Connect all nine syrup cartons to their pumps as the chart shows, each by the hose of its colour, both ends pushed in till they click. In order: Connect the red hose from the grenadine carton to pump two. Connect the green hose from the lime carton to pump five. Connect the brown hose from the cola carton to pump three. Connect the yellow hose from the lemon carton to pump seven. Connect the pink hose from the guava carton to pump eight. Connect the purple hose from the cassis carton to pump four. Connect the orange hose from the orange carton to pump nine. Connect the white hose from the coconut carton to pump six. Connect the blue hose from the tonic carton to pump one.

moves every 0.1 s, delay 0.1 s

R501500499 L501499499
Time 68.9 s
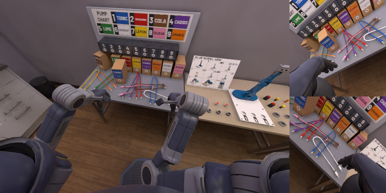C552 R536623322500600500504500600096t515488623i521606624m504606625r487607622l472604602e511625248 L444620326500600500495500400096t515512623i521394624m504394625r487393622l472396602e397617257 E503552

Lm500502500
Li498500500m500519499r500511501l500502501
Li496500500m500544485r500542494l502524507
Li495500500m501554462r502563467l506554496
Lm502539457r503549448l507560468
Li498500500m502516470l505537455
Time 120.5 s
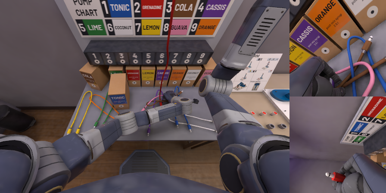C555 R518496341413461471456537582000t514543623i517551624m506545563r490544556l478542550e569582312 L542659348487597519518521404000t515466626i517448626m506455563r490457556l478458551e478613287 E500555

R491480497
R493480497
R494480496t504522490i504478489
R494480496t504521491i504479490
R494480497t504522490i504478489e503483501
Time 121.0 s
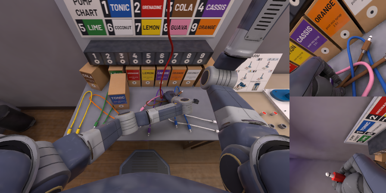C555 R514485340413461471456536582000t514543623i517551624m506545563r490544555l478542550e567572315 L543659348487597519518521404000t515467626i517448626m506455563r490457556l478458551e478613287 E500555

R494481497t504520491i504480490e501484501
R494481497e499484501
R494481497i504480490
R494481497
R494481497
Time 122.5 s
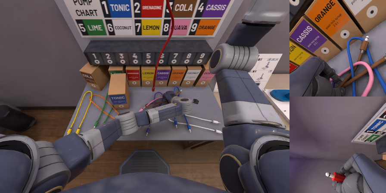C555 R509465339413461471457537582000t514542623i517551624m506545562r490544555l478542550e566552315 L543660348487597519518521404000t515467626i517448626m506455563r490457556l478458551e478613287 E500555

R497500498
hold
hold
hold
hold
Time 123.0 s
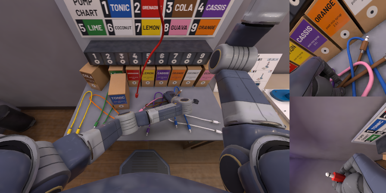C555 R509465339413461471457537582000t514542623i517551624m506545562r490544555l478542550e566552315 L543660348487597519518521404000t515467626i517448626m506455563r490457556l478458551e478613287 E500555

hold
hold
hold
hold
hold
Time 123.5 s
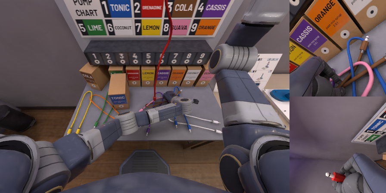C555 R509465339413461471457537582000t514542623i517551624m506545562r490544555l478542550e566552315 L543660348487597519518521404000t515467626i517448626m506455563r490457556l478458551e478613287 E500555

hold
hold
hold
hold
hold
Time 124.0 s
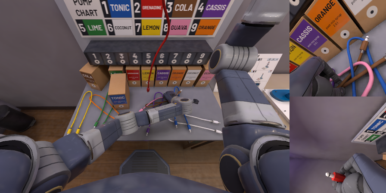C555 R509465339413461471457537582000t514542623i517551624m506545562r490544555l478542550e566552315 L543660348487597519518521404000t515467626i517448626m506455563r490457556l478458551e478613287 E500555

hold
hold
hold
hold
hold
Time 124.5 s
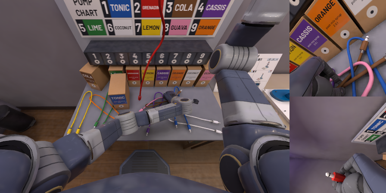C555 R509465339413461471457537582000t514542623i517551624m506545562r490544555l478542550e566552315 L543660348487597519518521404000t515467626i517448626m506455563r490457556l478458551e478613287 E500555

hold
hold
hold
hold
hold
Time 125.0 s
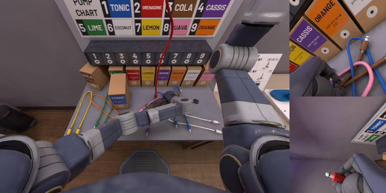C555 R509465339413461471457537582000t514542623i517551624m506545562r490544555l478542550e566552315 L543660348487597519518521404000t515467626i517448626m506455563r490457556l478458551e478613287 E500555

hold
hold
hold
hold
hold
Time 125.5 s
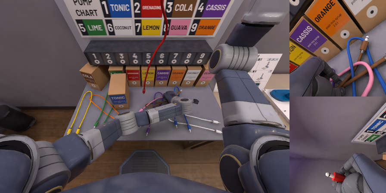C555 R509465339413461471457537582000t514542623i517551624m506545562r490544555l478542550e566552315 L543660348487597519518521404000t515467626i517448626m506455563r490457556l478458551e478613287 E500555

hold
hold
hold
hold
hold
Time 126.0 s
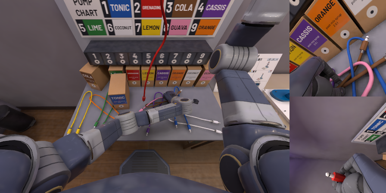C555 R509465339413461471457537582000t514542623i517551624m506545562r490544555l478542550e566552315 L543660348487597519518521404000t515467626i517448626m506455563r490457556l478458551e478613287 E500555

hold
hold
hold
hold
hold
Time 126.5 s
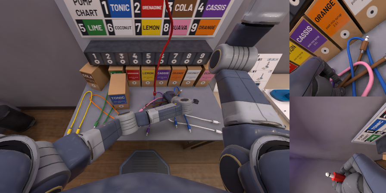C555 R509465339413461471457537582000t514542623i517551624m506545562r490544555l478542550e566552315 L543660348487597519518521404000t515467626i517448626m506455563r490457556l478458551e478613287 E500555

hold
hold
hold
hold
hold
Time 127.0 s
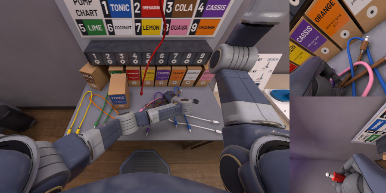C555 R509465339413461471457537582000t514542623i517551624m506545562r490544555l478542550e566552315 L543660348487597519518521404000t515467626i517448626m506455563r490457556l478458551e478613287 E500555

hold
hold
hold
hold
hold
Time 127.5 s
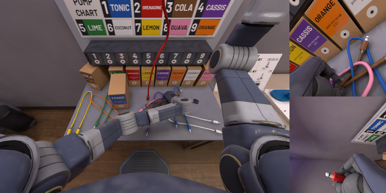C555 R509465339413461471457537582000t514542623i517551624m506545562r490544555l478542550e566552315 L543660348487597519518521404000t515467626i517448626m506455563r490457556l478458551e478613287 E500555

hold
hold
hold
hold
hold
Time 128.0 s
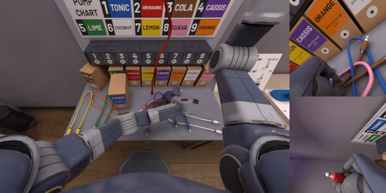C555 R509465339413461471457537582000t514542623i517551624m506545562r490544555l478542550e566552315 L543660348487597519518521404000t515467626i517448626m506455563r490457556l478458551e478613287 E500555

hold
hold
hold
hold
hold
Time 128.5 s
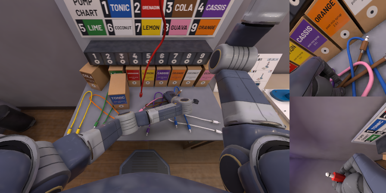C555 R509465339413461471457537582000t514542623i517551624m506545562r490544555l478542550e566552315 L543660348487597519518521404000t515467626i517448626m506455563r490457556l478458551e478613287 E500555

hold
hold
hold
hold
Lt502472489i504524489
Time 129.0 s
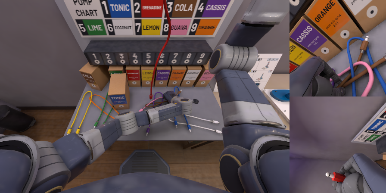C555 R509465339413461471457537582000t514542623i517551624m506545562r490544555l478542550e566552315 L543660348487597519518521404000t515467626i517448626m506455563r490457556l478458551e478613287 E500555

Lt501485494i501511495m500501503r500501502l501501502
Lt500504498i499489500m500500507r500501503l501502506
Lt500514499i499477500m500501510r500501506l501503506
Lt500516499i499476499r500501505l500501506
Lt500514500i499485500m500501504
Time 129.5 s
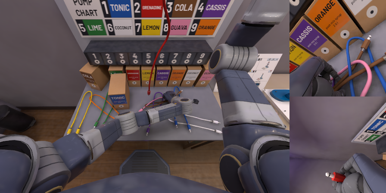C555 R509465339413461471457537582000t514542623i517551624m506545562r490544555l478542550e566552315 L543660348487597519518521404015t515475624i516433626m506456571r490459561l479461556e478613287 E500555

Lt500505500i500496500m500500502r500500502l500500502
Lt500501500r500500502
Li500501500r500500502
Lr500500502
hold
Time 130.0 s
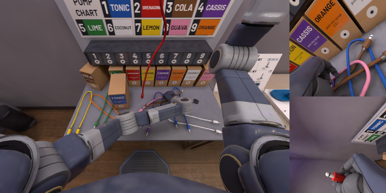C555 R509465339413461471457537582000t514542623i517551624m506545562r490544555l478542550e566552315 L543660348487597519518521404027t515482624i515424626m506456574r490459565l478461559e479613287 E500555

hold
hold
L499498499t500499501
L499495499
L499488498
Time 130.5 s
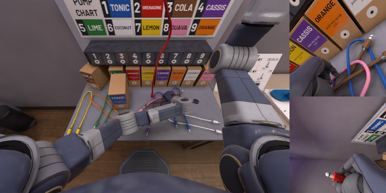C555 R509465339413461471457537582000t514542623i517551624m506545562r490544555l478542550e566552315 L543659348487597519518521404026t515482625i515424626m506456574r490459566l478461559e478613287 E500555

L499481497
L498476496
L498474496t500500499
L499473496
L500473493
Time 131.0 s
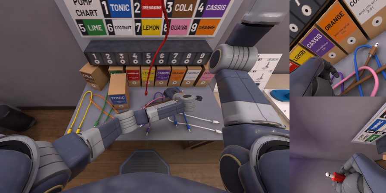C555 R509465339413461471457537582000t514542623i517551624m506545562r490544555l478542550e566552315 L542648347488597519518521404026t515481625i515424626m506456574r490459566l478461559e478612288 E500555

L499474486e500496505
L498475476
L497476464
L496477455
L496477452
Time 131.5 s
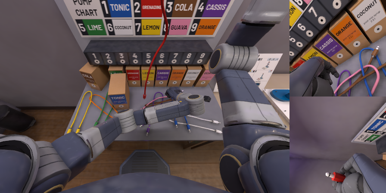C555 R509465339413461471457537582000t514542623i517551624m506545562r490544555l478542550e566552315 L542634334488597519518521404026t515481624i515424626m506456574r490459566l478461559e478612289 E500555

L496478452500502500500e509512479
L492481457499506501500e509525460
L484486466498513504500e499529457
L474492478497522507500e480525474
R498499498 L468495487497530508500e466521488
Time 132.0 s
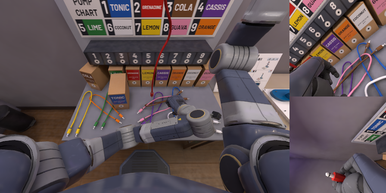C555 R509465339413461471456536582000t514542623i517551624m506545562r490544555l478542550e565552315 L537624312488597519502519402026t515481624i515424626m506456574r490459566l478461559e480621275 E500555

R499501497 L465497491497533509500
R501502493500499499500 L465498491498534509500
R505503486501498498500 L466498491500535509500
R508504481501498497500 L466497490502535509500
R509506479501498497500 L465497490503534509500
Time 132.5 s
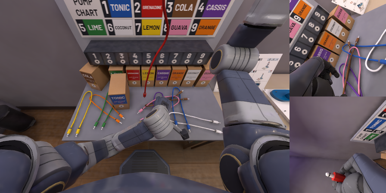C555 R511467335412463469456537582000t514542623i517551624m506545562r490544555l478542550e567553315 L518623308485596525441512420026t515481624i515424626m506456574r490459566l478461559e460632267 E500555

R509506479501498496500 L465498491504534509500
R508506479501498496500t504521490i504479489 L464498491505535508500
R508506479502498496500t504523489i504478488 L463497491506535507500
R508506479502498497500t504520491i504480490 L463497490508536505500
R509506478501498497500 L462498490508536504500
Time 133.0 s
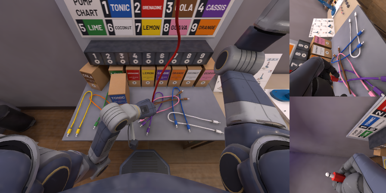C555 R517471323411470465456538581000t514542623i517551624m506545562r490544555l478542550e572554314 L497621303496590544402505481026t515481624i515424626m506456574r490459566l478461559e445637246 E500555

R509506479501498496500 L460498490509537503500
R508505481501497496500t504521491i504480490 L464498492509534502500
R504503488 L477499495506522501500
R501502493501499499500 L488501498502511501500
R501501495 L493501498500506501500
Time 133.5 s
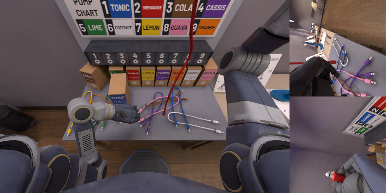C555 R520474316411474463455539580000t513542623i517551624m506545562r490544555l478542550e575554314 L484620300517584552404502528026t515481624i515424626m506456574r490459566l478461559e446637242 E500555

R502500495 L494500498501506500500
R501500495500500499500 L494500498501506500500
R501500495 L493499498501505500500
R501501495501499499500 L494498499502505500500e492500505
R501501495 L494499499502505500500e485500504
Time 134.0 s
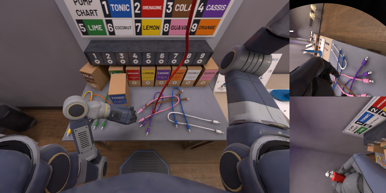C555 R521474314411476462455540580000t513542623i517551624m506545562r490544556l478542550e575554313 L480619300523582552408501539026t515481624i515424626m506456574r490459566l478461559e446637244 E500555

R500500496 L493501498501505500500e483499502
R500500495 L493501497500506500500e485499502
R501501495500500499500 L493500498501506500500e487498502
R503502493500499499500 L492499498502506499500e486498502
R506503487501499498500 L490499497502508499500e482498502
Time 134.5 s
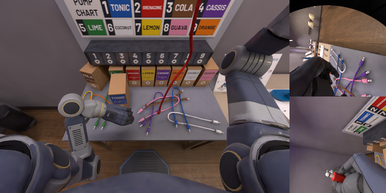C555 R522475312411477461455540580000t513542623i517551624m506545562r490544555l478542550e576554313 L477620299529581551413500549026t515481624i515424626m506456574r490459566l478461559e438637245 E500555

R507507482501498497500 L490500497502509500500e480496502
R507513482501498497500e510508497 L494500498501505500500e487497501
R505522486501499497500e517518495
R504533492e515530496
R502539497e507540497
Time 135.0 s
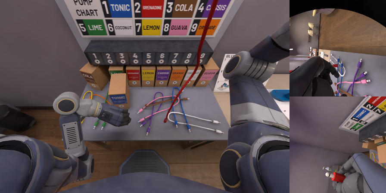C555 R525485304411481459455540580000t513542623i517551624m506545562r490544555l478542550e582561311 L474619298534580550417500556026t515481624i515424626m506456574r490459566l478461559e431636246 E500555

R500538499500499500500t505525488i505477487e499539498
R499533498t505528486i505474485
R499527497t506529485i506472484
R499521498
R499514499i505473484
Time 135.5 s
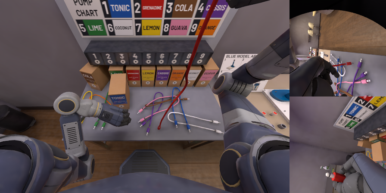C555 R526502304411481459454540579000t513543623i517550624m506545562r490544556l478542550e582577310 L474620298534580550417500556026t515481624i515424626m506456574r490459566l478461559e432636245 E500555

R500508499t505521491i504480490
Rt505520491i504481490
R500501499
R499500499
hold
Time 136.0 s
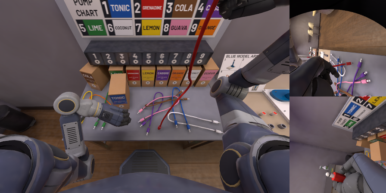C555 R526505304411481458454540579000t513542623i517551624m506545562r490544556l478542550e581581309 L474620298534580550417500556026t515481624i515424626m506456574r490459566l478461559e432636245 E500555

hold
hold
R501499499
hold
hold
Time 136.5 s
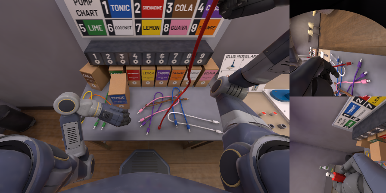C555 R526505304411481458454541579000t513542623i517551624m506545562r490544556l478542550e581581309 L474620298534580550417500556026t515481624i515424626m506456574r490459566l478461559e432636245 E500555

hold
hold
Le495500501
Le487498500
Le480496498
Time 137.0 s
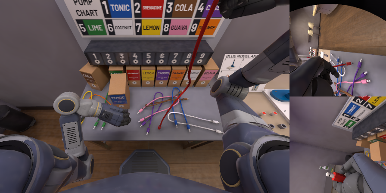C555 R526505304411481458454541579000t513542623i517551624m506545562r490544556l478542550e581581309 L474619298534580550417500556026t515481624i515424626m506456574r490459566l478461559e429635245 E500555

Le476493497
Le473491496
Le470488496
Le467486496
Le465482497
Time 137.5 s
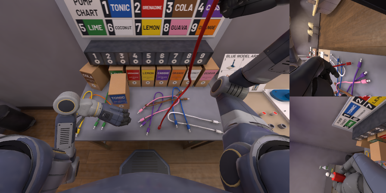C555 R526505304411481458454541579000t513542623i517551624m506545562r490544556l478542550e581581309 L474619298534580550417500556026t515481624i515424626m506456574r490459566l478461559e418631243 E500555

Le464479497
Le464476498
Le464473499
Le468472499
Le481482499
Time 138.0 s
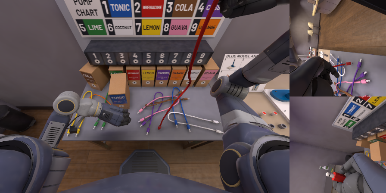C555 R526505304411481458454541579000t513542623i517551624m506545562r490544556l478542550e581581309 L474619298534580550417500556026t515481624i515424626m506456574r490459566l478461559e398619242 E500555

hold
hold
L505504498500504499500
L510510497500507498500
L518519495501512497500
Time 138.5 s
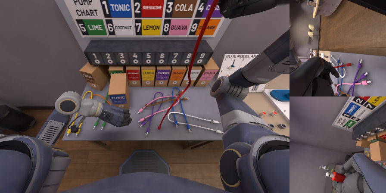C555 R526505304411481458454541579000t513542623i517551624m506545562r490544556l478542550e581581309 L476621298537580548420501560026t515481624i515424626m506456574r490459566l478461559e394615242 E500555

L526526493502518496500
L531530491501521495500
L532531492501521495500
L532530493501519496500
L530527495501515497500
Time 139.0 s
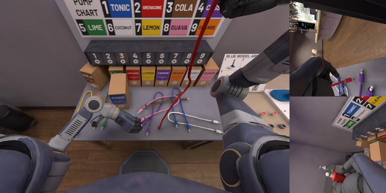C555 R526505304411481458454541579000t513542623i517551624m506545562r490544556l478542550e581581309 L494637294559574532448505585026t515481624i515424626m506456574r490459566l478461559e402621251 E500555

L528523498501510498500
L526519501501505498500
L524515503500502499500e513505515
L521513503
L515510503
